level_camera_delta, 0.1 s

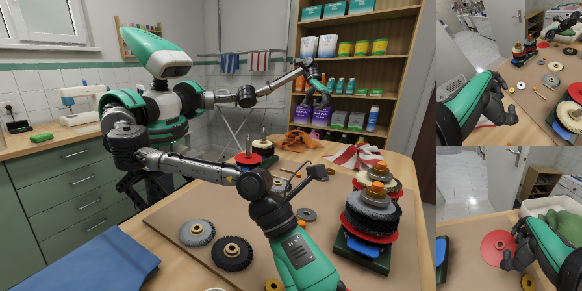R 173 363 240, 41 91 8, 19 0 -98, 23, tips 16 20 106, 16 74 107, 6 44 74, -10 40 66, -21 39 59. L 369 183 860, -37 91 -20, -46 1 89, 24, tips 16 -20 107, 16 -74 108, 6 -43 74, -10 -40 66, -21 -39 60. Base. Camera 413, -1 35 94, 100 3 0

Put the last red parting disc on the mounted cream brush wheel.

R516519504500500500501t500499500i500500500m500500500r500500500l500500500 L501500500500500500501t501500500i500500500m500500500r500500500l500500500 B500500500
